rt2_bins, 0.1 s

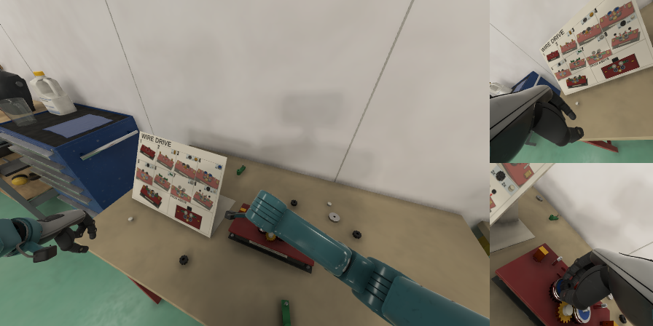R 455 -109 101, 0 0 -100, 91 -42 0, 16, tips 14 30 124, 25 61 125, 6 62 125. L 407 371 163, 0 0 -100, -100 0 0, 9, tips 15 -30 124, 15 -64 125, 6 -43 74. Base. Camera 131 -10 600, 79 -9 -61, -11 -99 0

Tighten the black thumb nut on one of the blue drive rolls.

0 128 128 128 128 128 128 245 126 113 133 130 135 131 128 134 131 128 128 128 128 128 128 232 128 128 128 128 128 128 128 128 128 128 128 128
